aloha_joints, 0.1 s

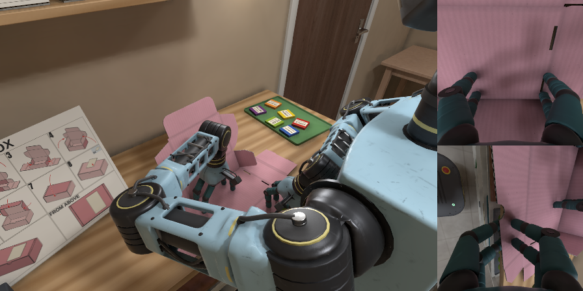R joints 55 33 -99 139 21 -100 99, 307 -58 25, 47 3 -88, 88 6 48, 6, tips 19 -13 129, 19 9 127, -19 9 128, -19 -13 129. L joints 69 23 -86 92 70 -86 -16, 453 45 17, 0 0 -100, -9 100 0, 106, tips 18 61 131, 19 -61 131, -19 -60 132, -19 60 132. Torso joints 753. Base. Camera 7 426 659, 59 -52 -61, -66 -75 1
[1.201, 0.402, -1.501, 1.597, 1.229, -1.503, -0.284, 0.95, 0.018, 0.061, 0.131, 0.019, -0.061, 0.131, -0.019, -0.060, 0.132, -0.019, 0.060, 0.132, 0.951, 0.580, -1.731, 2.423, 0.364, -1.743, 1.728, 0.05, 0.019, -0.013, 0.129, 0.019, 0.009, 0.127, -0.019, 0.009, 0.128, -0.019, -0.013, 0.129, 0.753, 0.000, 0.000, 0.000]

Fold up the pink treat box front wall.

[1.187, 0.406, -1.511, 1.600, 1.214, -1.485, -0.287, 0.92, 0.018, 0.059, 0.132, 0.019, -0.060, 0.131, -0.019, -0.060, 0.132, -0.019, 0.059, 0.132, 0.979, 0.572, -1.668, 2.426, 0.455, -1.780, 1.698, 0.05, 0.019, -0.014, 0.129, 0.019, 0.009, 0.127, -0.019, 0.009, 0.128, -0.019, -0.013, 0.129, 0.753, 0.000, 0.000, 0.000]
